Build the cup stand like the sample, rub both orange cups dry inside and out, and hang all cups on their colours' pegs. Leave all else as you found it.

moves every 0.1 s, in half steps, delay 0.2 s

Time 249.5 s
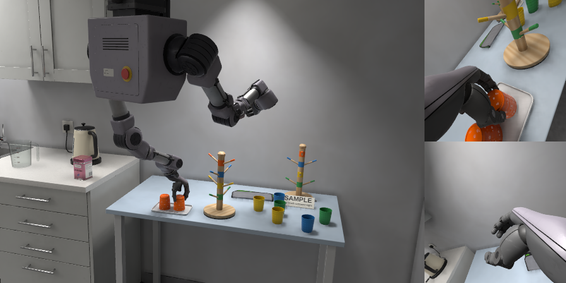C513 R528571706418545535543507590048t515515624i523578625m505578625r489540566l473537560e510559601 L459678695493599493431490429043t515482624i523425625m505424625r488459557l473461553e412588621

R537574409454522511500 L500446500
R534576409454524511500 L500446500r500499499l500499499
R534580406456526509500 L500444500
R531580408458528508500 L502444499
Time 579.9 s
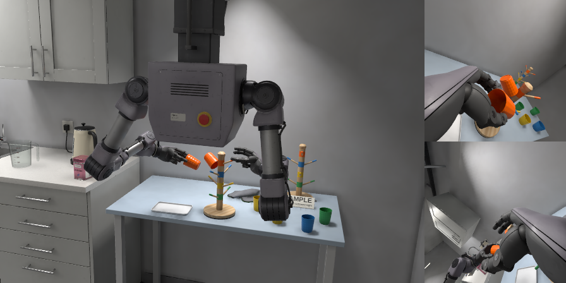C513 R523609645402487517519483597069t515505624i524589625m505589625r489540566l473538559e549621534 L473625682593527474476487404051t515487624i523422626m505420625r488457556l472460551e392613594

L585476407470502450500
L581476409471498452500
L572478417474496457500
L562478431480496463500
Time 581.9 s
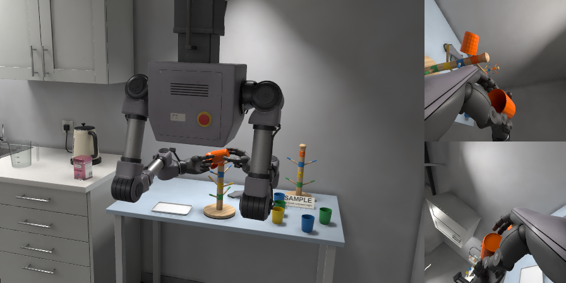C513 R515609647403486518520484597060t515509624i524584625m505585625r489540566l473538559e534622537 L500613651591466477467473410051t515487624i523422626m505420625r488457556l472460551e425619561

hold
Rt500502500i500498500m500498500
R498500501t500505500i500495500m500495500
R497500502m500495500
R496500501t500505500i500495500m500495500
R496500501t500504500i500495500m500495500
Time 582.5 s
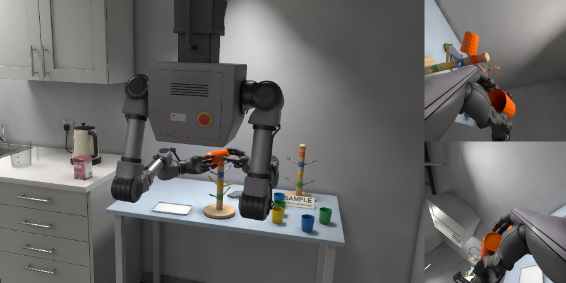C513 R514609647403486518520484597052t515513624i524580625m505581626r489540566l473538559e533622537 L501613651591466477467473410051t515487624i523422626m505420625r488457556l472460551e425619561

Rt500504500i500495500m500495500
Rt500504500i500495500m500498500
Rt500499500i500495500m500500499
Rt500501500i500499500m500498500
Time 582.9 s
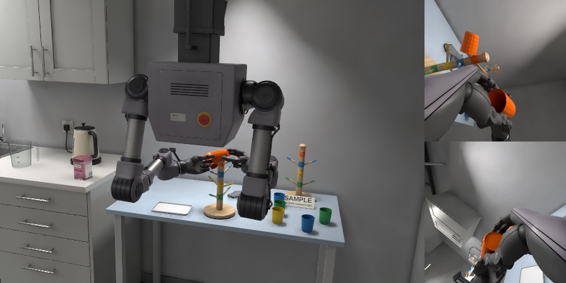C513 R514609647403486518520484597045t515516624i523575625m505577626r489540566l473538559e532621537 L500613651591466477467473410051t515487624i523422626m505420625r488457556l472460551e425619561

Rt500506499i500498499m500496499r500500499l500500499
Rt501512498i500496499m500494499r500500497l500500497
Rt501514498i500494499m500493498
Rr500500497
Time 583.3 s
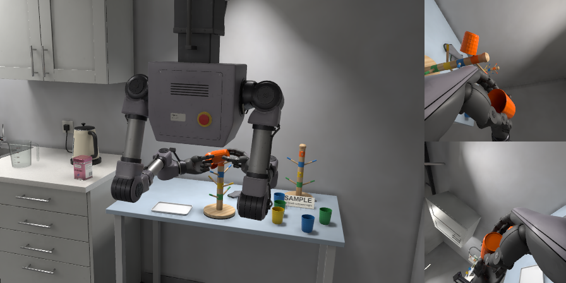C513 R514609647403486518520484597044t515516624i523574625m505577625r489540565l473538558e532621537 L500613651591466477466473410051t515487624i523422626m505420625r488457556l472460551e425619561

Rt501513498i499493499m500492498r500500497l500500498
Rl500500498
Rr500500497l500500498
Rr500501497l500500498 Lt500491499i500504499m500505499
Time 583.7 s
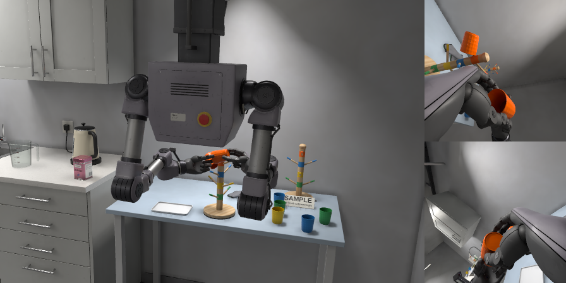C513 R514609647403486518520484597043t515517624i523574625m505576625r489540561l473538555e532621537 L500613651591466477467473410051t515487624i523422626m505420625r488457556l472460551e425619561

Lt500497500i500501500m500502500
Rr500501498l500501498 Lt500501500i500499500m500499500
hold
Ri500494499r500501498l500501498 Lt500501500i500499500m500499500
Li500499500m500499500
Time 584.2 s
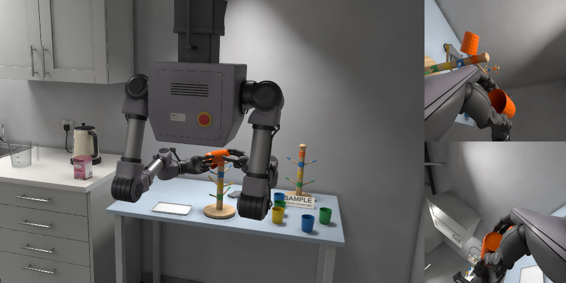C513 R514609647403486518520484597043t515517624i523574625m505576625r488542557l473539552e532621537 L500613651591466477467473410055t515489624i523420626m505419625r488457556l472460551e425619561

Lt500503500i500497500m500497500
Rr500501499l500501499 Lt500506500i501492500m500494500r500501503l500501502
Lt500508500i501490500m500492500r500502506l500501504
Lt500505500r500503507l500501504
Lr500501506l500501505
Lr500500505l500501504
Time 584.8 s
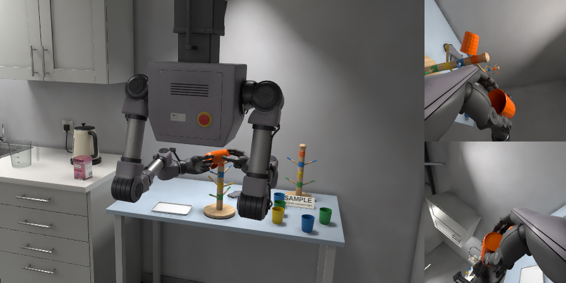C513 R514609647403486518520484597043t515517624i523574625m505576625r488543555l472539551e532621537 L500613651591466477467473410068t515495625i524412626m505412625r488459560l473461553e425619561

R502500499 L498502501l500501504
R510498501502502499500 L492504503r500500502
R522498505503504498500 L483506504
R538502518506508491500 L480506506
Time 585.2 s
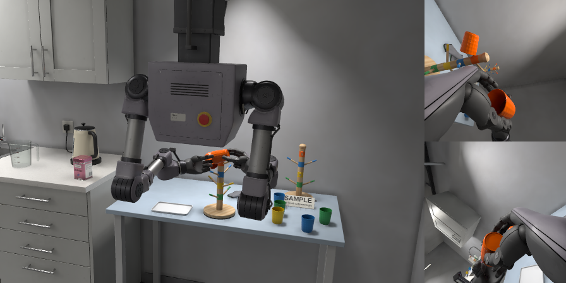C513 R514609647403486518520483597043t515517624i523574625m505576625r488543555l472540551e533621537 L500614652591466477466473410071t515496624i524410626m505410625r489460566l473462559e424619561

R554508532509514485500 L478508507
R568514549514520477500 L478508507
R575520561516526470500 L480508506
R571520561516526470500 L485506503
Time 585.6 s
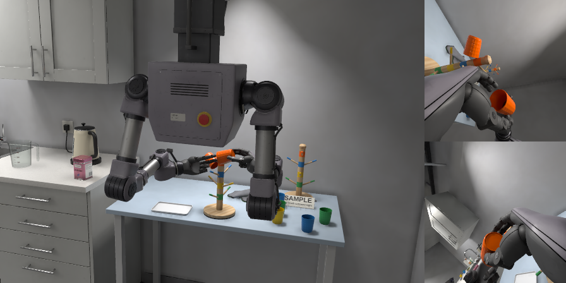C513 R523610652403493524525477594043t515517624i523574625m505576625r488543555l472540551e545622540 L496615653591466477467473410071t515496624i524410626m505410625r489460566l473462559e416619564

R561518553514524474500 L492504503
R544514538511518481500 L496502501
R528508525507512488500
R513506513503508493500
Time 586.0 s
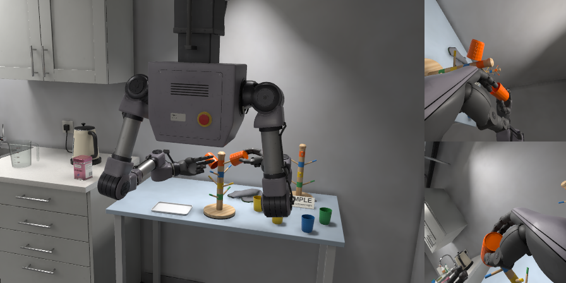C513 R537615665409508540534461585043t515517624i523574625m505576625r488543555l472540551e555622546 L493616653591466477467473410071t515496624i524410626m505410625r489460566l473462559e412618565

R505502504
R500500500
R500500500
hold
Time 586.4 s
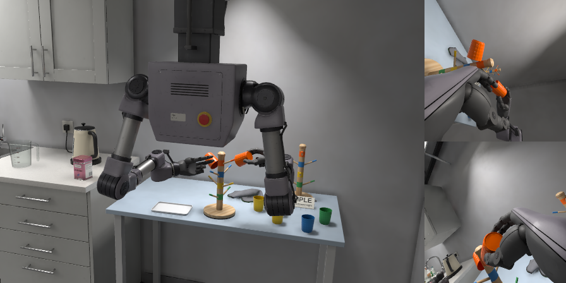C513 R540616667411511544536457583043t515517624i523574625m505576625r488543555l472540551e555622547 L493616653591466477467473410071t515496624i524410626m505410625r489460566l473462559e412618565

hold
R490508507502502499500
R479516516503502501500
R469524525503502501500
R465528530
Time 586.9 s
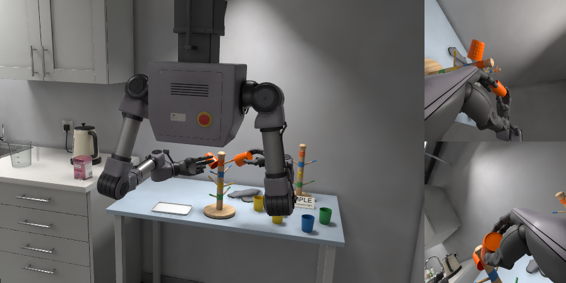C513 R538618669411510545537456582043t515517624i523574625m505576625r488543555l472540551e552623549 L493616653591466477467473410071t515496624i524410626m505410625r489460566l473462559e412618565

R463530531
R465528530
R470526524
R479522519
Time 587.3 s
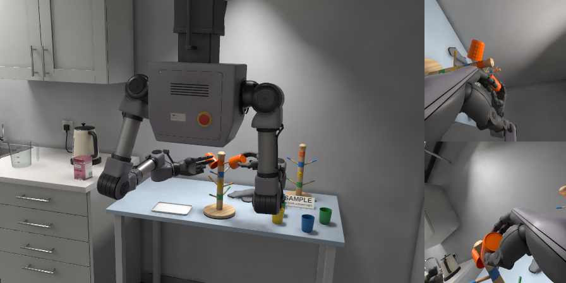C513 R531623674412510546537456582043t515517624i523574625m505576625r488543555l472540551e543624556 L493616653591466477467473410071t515496624i524410626m505410625r489460566l473462559e412618565

R488514510
R494508506
R497504502
R498502501
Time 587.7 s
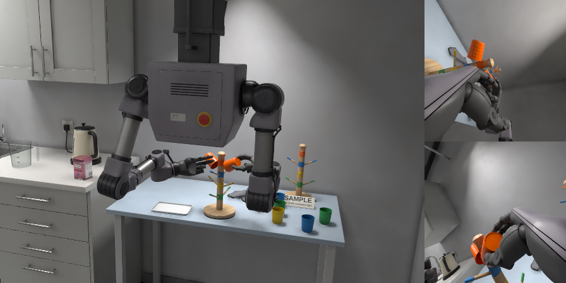C513 R527627678412510546537456582043t515517624i523574625m505576625r488543555l472540551e540624559 L493616653591466477467473410071t515496624i524410626m505410625r489460566l473462559e412618565

hold
hold
Rt501507499i500497499m500496499
Rt500499500i500499500m500499500
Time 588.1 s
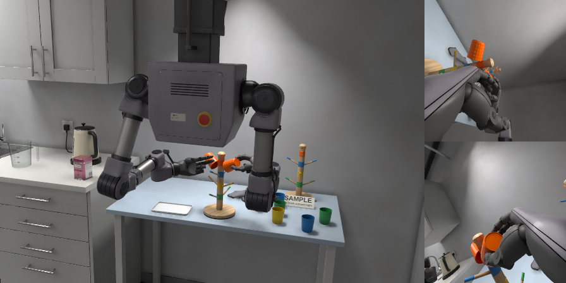C513 R527627678412510546537456582043t515517624i523574625m505576625r488543555l472540551e540624559 L493616653591466477467473410071t515496624i524410626m505410625r489460566l473462559e412618565

Ri500501500m500501500
hold
Rt500499500i500501500m500501500
Ri500502500m500501500
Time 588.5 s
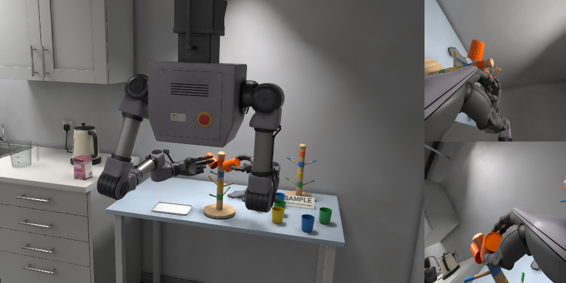C513 R527627678412510546537456582046t515515624i523575625m505577625r488543555l472540551e540624559 L493616653591466477467473410071t515496624i524410626m505410625r489460566l473462559e412618565

Rt500495500i501505500m500505500r500500501
Rt500492500i501510500m500508500r500498505l500499504
Rt500490500i501512500m500511500r500499505l500499505
Rt500491500i501511500m500510500r500499505l500499506
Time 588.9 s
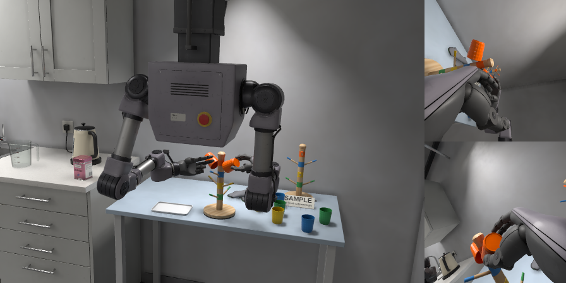C513 R527627678412510546537456582055t515511624i524580625m505582625r488543557l472539551e540624559 L493616653591466477467473410071t515496624i524410626m505410625r489460566l473462559e412618565

Rm500506500r500499505l500499505
Rr500499505
Rr500499504l500499502
Rl500500501
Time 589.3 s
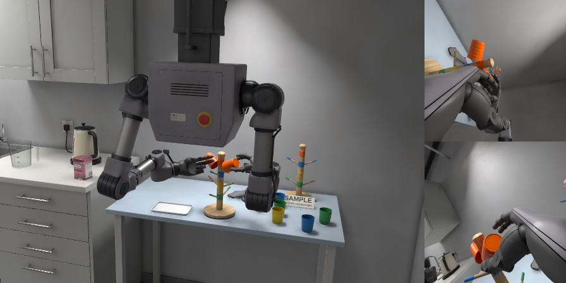C513 R527627678412510546537456582073t515502624i525591625m505591625r489541563l473538558e540624559 L493616653591466477467473410071t515496624i524410626m505410625r489460566l473462559e412618565

R507498496 L507498496508502502500
R517496489 L517496486520504506500
R532496484499500498500 L528492477533506510500
R545496481498500497500 L535490470544508512500
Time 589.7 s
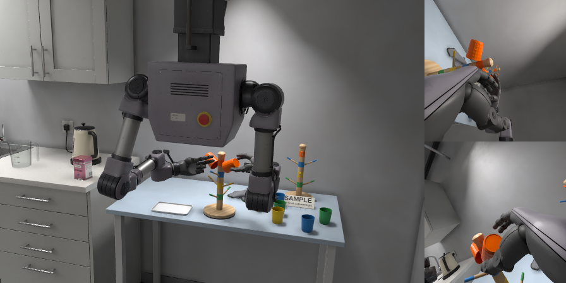C513 R528627677412510546537456582074t515502624i525591625m505591625r489540565l473538559e542624558 L495616652591469473466478409071t515496624i524410626m505410625r489460566l473462559e414618565

R555502481493500490500 L537494469551510517500
R564512485491498482500 L536496472556510516500
R573522491485498474500r500500501 L530498473558510515500
R580530498482500469500 L525502476558510515500
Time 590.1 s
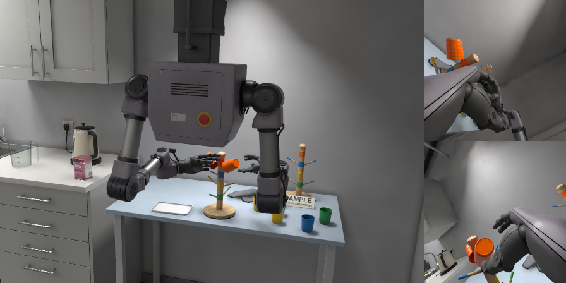C513 R541628673413521544532457584074t515502624i525591625m505591625r489540565l473538559e552623554 L503615644591494459460511409071t515496624i524410626m505410625r489460566l473462559e423620564

R582536501480502465500 L519506481559510514500
R584538505480502465500 L513510484560510511500
R583534506480504465500 L510514489557510511500
R587536505480506465500 L505516490560510511500
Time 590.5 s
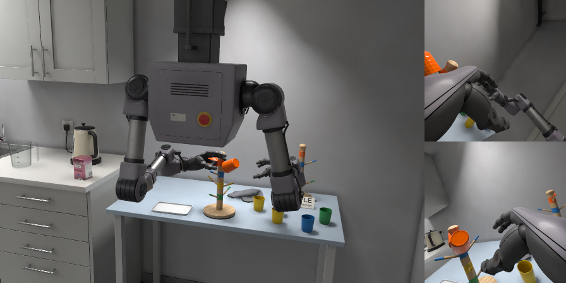C513 R556636673420544541524462589074t515502624i525591625m505591625r489540566l473538559e565620555 L506617641588517456453539421071t515496624i524410626m505410625r489460566l473462559e428621566

R587534505481508467500 L502518492560510508500
R587532505482508469500 L497520495559512507500
R585532507482508469500 L493520497559512507500
R587532505482510469500 L489520498561512506500
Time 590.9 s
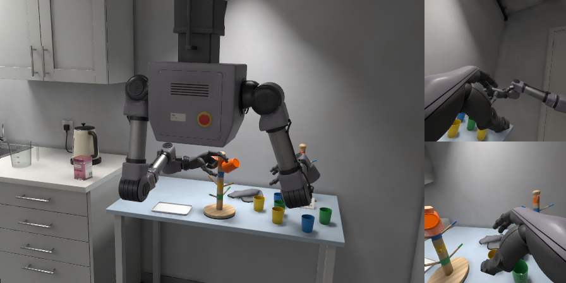C513 R575644674435566537520469593074t515502624i525591625m505591625r489540566l473538559e573618558 L507622639583541462444564447071t515496624i524410626m505410625r489460566l473462559e429622569

R588530503482510469500 L487522499560512504500
R587530501481510471500 L486524500559514502500
R587530501481512471500 L484522501559514500500
R587532498481512471500 L482522502561514498500
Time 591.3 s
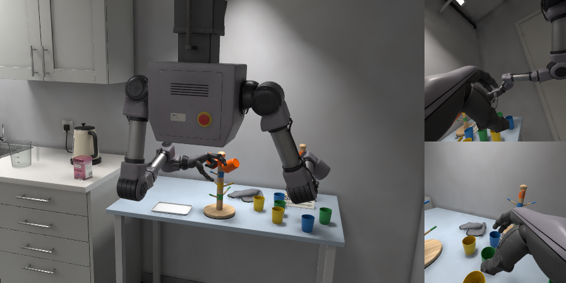C513 R594651675453583531521477595074t515502624i525591625m505591625r489540566l473538559e578615563 L504627639579557477439578484071t515496624i524410626m505410625r489460566l473462559e426622573

R586530497480510470500 L478520500560514497500
R585530495479510471500 L478520500557516496500
R584532493479510471500 L479520497556516495500
R583536492479510471500 L479518497558516493500
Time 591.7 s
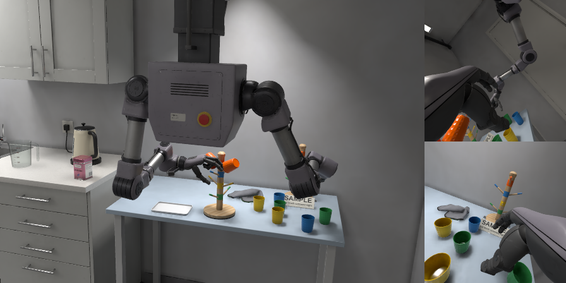C513 R613657674473594521524486596074t515502624i525591625m505591625r489540566l473538559e581613570 L500632640578562495441577524071t515496624i524410626m505410625r489460566l473462559e421622576

R577536490477508472500 L480516491557516492500
R566534491478508474500 L481514489558518491500
R551526493481504479500 L481512486553518490500
R532518494487502484500 L484510487546516489500
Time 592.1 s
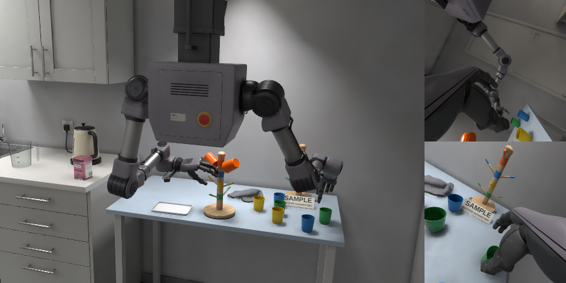C513 R630665671492599507528496596074t515502624i525591625m505591625r489540566l473538559e582610578 L496635639582556510450562560071t515496624i524410626m505410625r489460566l473462559e416621577

R518510498492502491500 L488508489535512492500
R506506498 L493506490523508495500
R503502501499500498500 L496504493513506498500
L498502497506504498500
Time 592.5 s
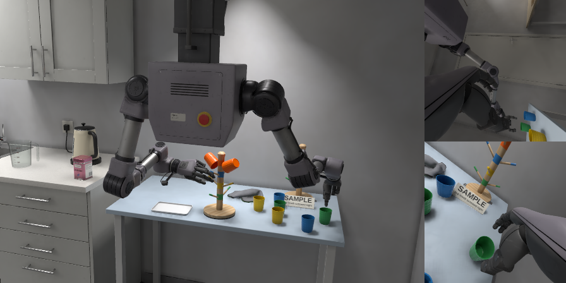C513 R635667670499600500530500595074t515502624i525591625m505591625r489540566l473538559e582609582 L493636637587547516460546580071t515496624i524410626m505410625r489460566l473462559e413620576

L500500500
hold
hold
hold
R499520503t500501500i500499500
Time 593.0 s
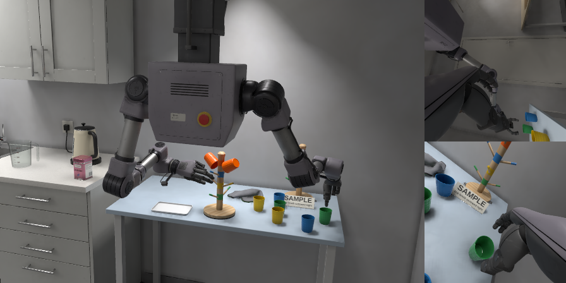C513 R635667670500600500529500596074t515502624i525591625m505591625r489540566l473538559e582609582 L493636637587546516461544581071t515496624i524410626m505410625r489460566l473462559e413621577

R501538504t500506501i500497501m500498500r500500499
R499550506t500502500i500498500m500499500
R501548504t500503500
R499538503t500506500i500497500m500497500r500500499l500500499
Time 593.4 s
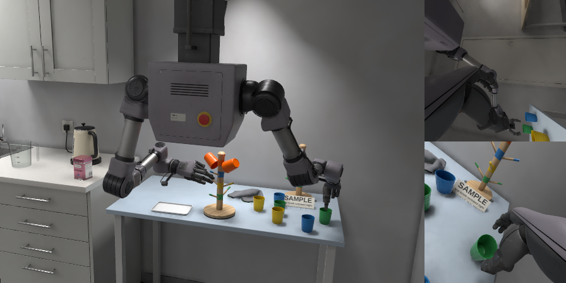C513 R636674671500600500529500596069t515505625i524589626m505590625r489540566l473538559e581608585 L493636637587546516461544581071t515496624i524410626m505410625r489460566l473462559e413621577

R500524500t500501500i500499500m500499500r500500501l500500501
Rt500499500m500499500
R502504499i500501500l500500501
hold
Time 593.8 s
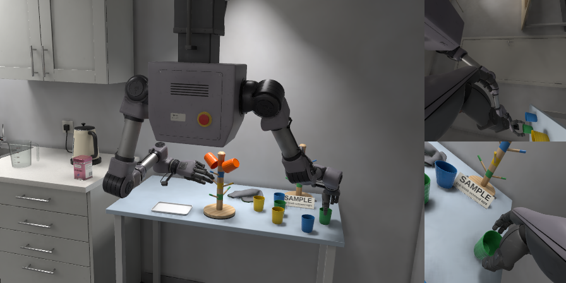C513 R635680671500600500529500596065t515507625i524587626m505588625r489540566l473538560e580607589 L493636637587546516461544581071t515496624i524410626m505410625r489460566l473462559e413621577

R500500500
Rt500501500i500499500m500498500
R500502500t500505500i500496500m500495500
R500504500
R500504500i500496500m500495500
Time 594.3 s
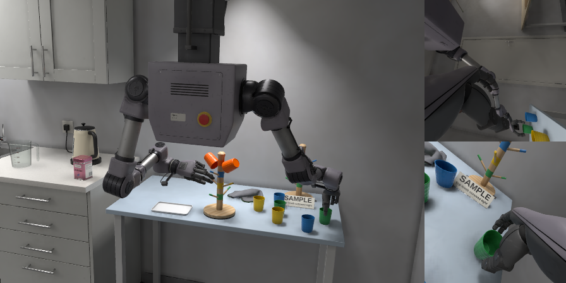C513 R636680671500600500529500596065t515507624i524587626m505587625r489540566l473538560e580607589 L493636637587546516461544581071t515496624i524410626m505410625r489460566l473462559e413621577

R500504500t500504500i500495500m500495500
Rt500504500m500495500
Rt500504500i500495500m500495500
Rt500499500i500495500m500499500
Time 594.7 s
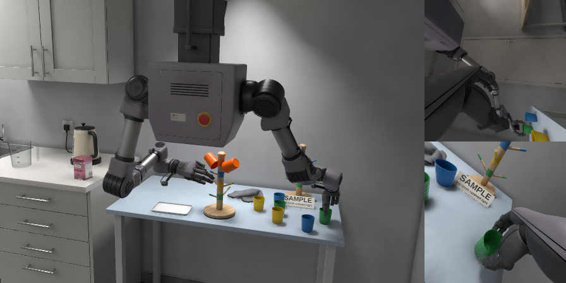C513 R636680671500600500529500596054t515512625i524581626m505580626r489540566l473538560e580606589 L493636637587546516461544581071t515496624i524410626m505410625r489460566l473462559e413621577

Rt500501500i500499500
Rt500506499i500499499m500498499r500500499l500500499
Rt501512499i500498500m500495499r500500497l500500497
Rt501513499i500495500m500494499
Rt501511499r500500497
Rt501511499i499493499m500492498r500500497l500500498
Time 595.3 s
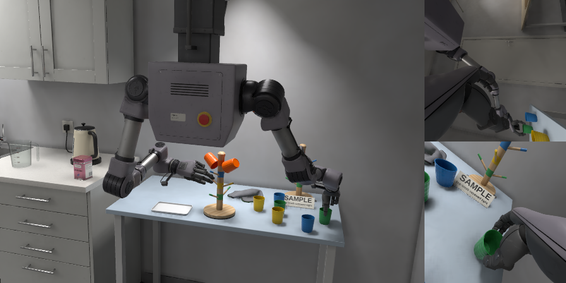C513 R636680671500600500529500596052t515513624i524580625m505580625r489540565l473538558e580606589 L493636637587546516461544581071t515496624i524410626m505410625r489460566l473462559e413621577

Rl500500498
Rr500500497l500500498
R500496500t500512499m500493499r500500497l500500498 Lt500499500i500501500
R497472499 L506502501t500497500m500502500
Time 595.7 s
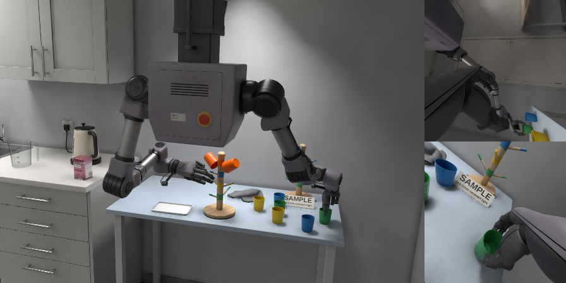C513 R636680671500600500529500596051t515513624i523579625m505579625r489540561l473538556e580606589 L493636637587546516461544581071t515496624i524410626m505410625r489460566l473462559e413621577

R494444499501502504500m500494499r500501497l500501498 L514506503t500492500i500503500m500504499r500500498l500500498
R482426498502504513500 L517508504t500499500i500499500m500501500r500500501l500500501
R466424496502508525500 L514506503t500502500i500500499m500499500r500500501l500500501
R441436493502510539500t501513499r500501499l500501498 L509504503i500499500r500500501
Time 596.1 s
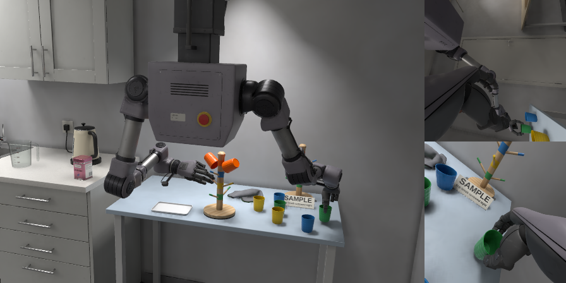C513 R635673671498600501530500595051t514513624i523579625m505579625r488541558l473538553e581608584 L495637637587546516461545581065t515492625i524412626m505413625r489460565l473462558e417621577

R422450491501512549500 L507504503
R404460488499512558500
R394468483497510562500 L503500501
R385476477495506563500
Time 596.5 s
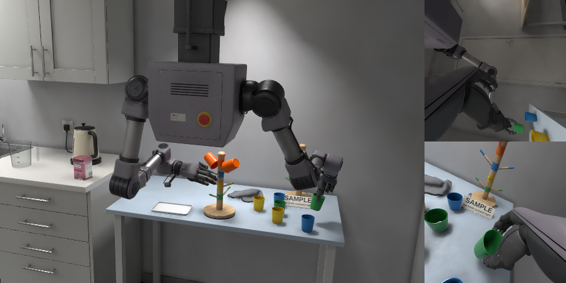C513 R620660669471596503536508593051t514513624i523579625m505579625r488542557l472539551e583610576 L497638638587546516462545581069t515495625i524410626m505411625r489460566l473462560e419622577

R381480475491504563500
R379484471488502563500
R379486471485500562500
R378490467483498561500
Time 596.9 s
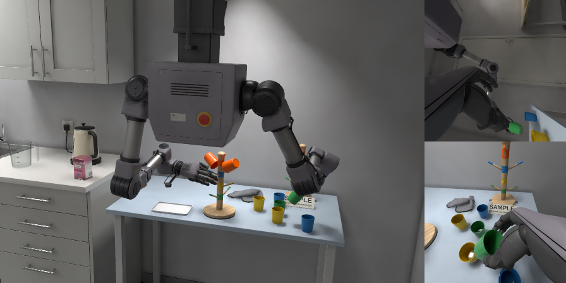C513 R595654664433575501533528590051t514513624i523579625m505579625r488542556l472539551e581613568 L497638638587546516461545581069t515495625i524411626m505411625r489460566l473462560e420622577

R377494465481496562500
R378496463479496564500
R380500461478494562500
R381502463480494561500
